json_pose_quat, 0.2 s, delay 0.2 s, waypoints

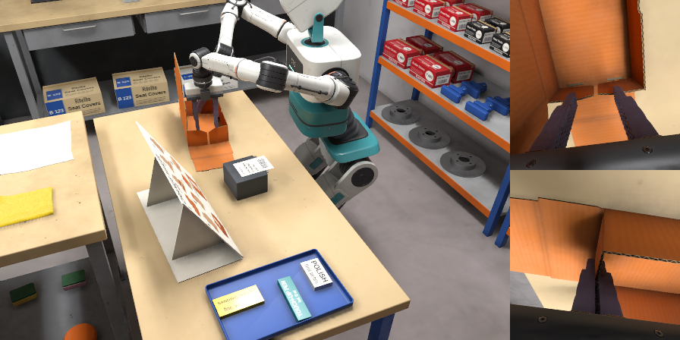R 507 -137 830, 46 1 -89, -2 100 0, 2. L 500 92 888, 0 0 -100, -100 -2 0, 57. Base. Camera 644 1576 1790, -17 -78 -60, -98 22 -1
{"right": {"position": [0.507, -0.137, 0.830], "rotation": [0.235, -0.009, 0.972, 0.002], "gripper": 0.002}, "left": {"position": [0.500, 0.092, 0.888], "rotation": [0.001, -0.714, 0.701, 0.001], "gripper": 0.057}, "base": [0.000, 0.000, 0.000]}

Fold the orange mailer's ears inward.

{"right": {"position": [0.507, -0.138, 0.830], "rotation": [0.237, -0.006, 0.972, 0.013], "gripper": 0.000}, "left": {"position": [0.498, 0.110, 0.916], "rotation": [0.045, -0.561, 0.826, -0.014], "gripper": 0.037}, "base": [-0.001, 0.000, 0.000]}
